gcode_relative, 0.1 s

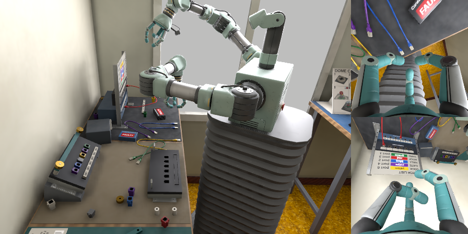R 605 -42 430, 34 43 -84, -30 89 34, 32, tips 0 29 102, 19 11 147, -19 10 147. L 448 -39 112, 0 0 -100, 56 -83 0, 25, tips 0 21 133, 18 -10 133, -18 -10 133. Base. Camera -113 997 697, 41 -77 -48, -87 -49 5

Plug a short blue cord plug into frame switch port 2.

T1 G91 G1 X-3.0 Y0.5 Z4.0 A1.3 B-0.5 C-2.0 S31.4
T2 G91 G1 X0.2 Y0.2 Z-8.7 A0.0 B0.0 C0.0 S25.9
